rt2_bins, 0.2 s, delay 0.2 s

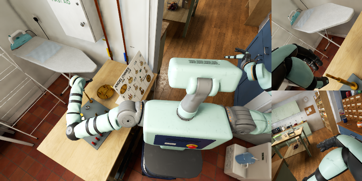R 436 -323 1301, 71 60 -37, 65 -76 3, 81, tips 13 -10 103, 18 89 104, 3 90 105. L 271 654 1072, 0 0 -100, -60 -80 0, 24, tips 13 -21 104, 20 -58 105, 6 -58 105. Base. Camera -234 143 1871, 54 11 -83, 11 -99 -6

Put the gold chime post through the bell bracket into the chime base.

0 128 128 128 128 128 128 0 128 128 128 128 128 128 128 128 128 128 127 114 128 128 128 179 128 128 128 128 128 128 128 128 128 128 128 128
